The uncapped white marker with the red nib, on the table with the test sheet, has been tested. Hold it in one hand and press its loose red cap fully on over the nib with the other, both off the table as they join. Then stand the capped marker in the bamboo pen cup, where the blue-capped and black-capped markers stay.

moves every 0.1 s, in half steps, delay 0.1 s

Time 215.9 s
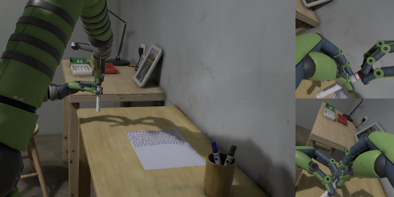C517 R457581564497596527499473596003t515533646i524548643m505556643e457494438 L456593566594501467467499406011t514472646i524446644m506446644e306617535

hold
hold
hold
R499510497m500486494
R500502496
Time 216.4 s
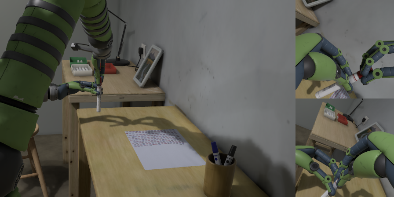C517 R457582564497596527499473596003t514534646i523547642m505557644e457494438 L456592566594501467467499406011t511471646i522446644m506445645e306617535

R502494497
R502492497
R501494498
hold
L499496497500500500500
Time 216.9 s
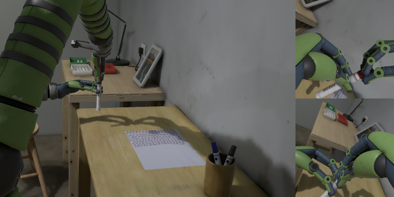C517 R457580564497596526499474596003t513534646i522547642m505557644e456493438 L456591566594500467467500406011t513472646i522446644m506445645e306616535

hold
hold
Rt504519498i498491495m500489495
Rt501506500i499497499m500496499
Rt500499500i500501500m500501500
Rt500499500i500501500
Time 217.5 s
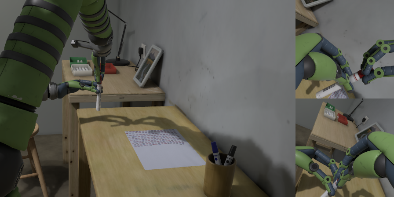C517 R457580564497596526499474597004t513533646i523547642m505557644e456493438 L456591566594500467467500406011t513472646i522446644m506445645e306616535

Rt500499500i500502500m500502500
Rt500498501i500502500m500502500
Rt501493500i500507500m500505499 L501498498
Rt501485500i501516501m501510499
Rt502481500i501523501m501514500
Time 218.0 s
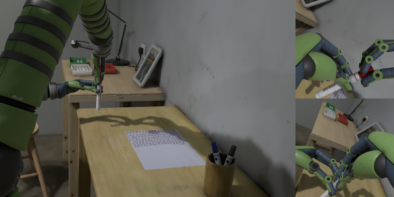C517 R457580564497597526499474597013t513528647i523551642m505561644e456493438 L456591566594500467467500406011t513472646i522446644m507445645e306616535

Rt501482499i500520501m501516500
Rt501483498i499516500m500516500
Rt500484497i500514500m500516499
Rt500483497i500516500m500517500
Rt500484500i500517500m500517500
